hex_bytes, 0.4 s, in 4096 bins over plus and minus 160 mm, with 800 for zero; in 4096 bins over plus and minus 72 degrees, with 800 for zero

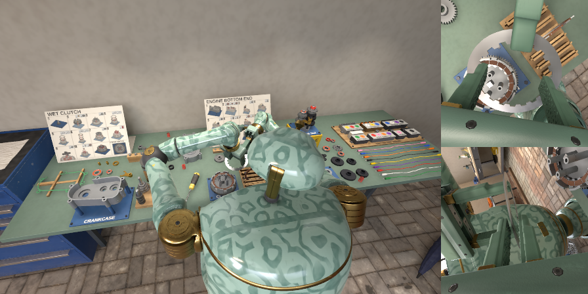R 98 650 695, -55 35 -76, 21 94 28, 12. L 68 659 655, 20 94 28, 76 3 -65, 65. Base. Camera 865, 0 67 75, 100 1 0

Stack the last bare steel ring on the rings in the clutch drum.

7F67F777C800800800DB88008008008008008004A6800800800
